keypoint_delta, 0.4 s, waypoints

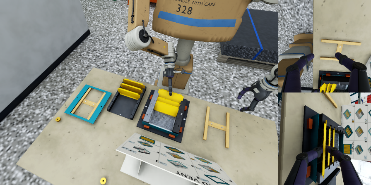R 183 676 457, 4 60 -80, -23 -77 -59, 0, tips 0 -6 145, 0 6 146. L 506 597 344, -8 100 2, -23 0 -97, 55, tips 0 36 146, 0 -36 147. Base. Camera 740, 0 82 57, 100 1 0

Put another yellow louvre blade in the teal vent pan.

R498505494501500501501500501t500528482i500460468 L500500500t500500500i500500500 B500500500
